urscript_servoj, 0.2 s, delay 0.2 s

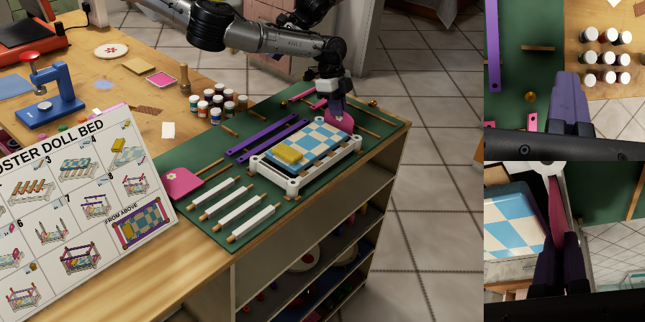R joints 82 -16 -107 64 70 -66 -108, 523 216 112, 33 9 -94, -28 96 0, 5. L joints 81 64 -101 142 89 -46 -7, 300 143 201, -9 -61 -79, -97 -12 21, 0. Torso joints 411. Base. Camera 1365 -548 817, -68 37 -63, 48 88 1
servoj([1.4272, -0.2784, -1.8698, 1.1137, 1.2145, -1.1500, -1.8879]) # right
rq_move(241) # right
servoj([1.4202, 1.1210, -1.7632, 2.4774, 1.5558, -0.8082, -0.1238]) # left
rq_move(255) # left
set_torso([0.411])
set_base([0.000, 0.000, 0.0000])

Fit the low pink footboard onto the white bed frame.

servoj([1.4016, -0.2857, -1.8816, 1.0894, 1.1992, -1.1341, -1.8932]) # right
rq_move(255) # right
set_base([0.000, 0.000, 0.0001])
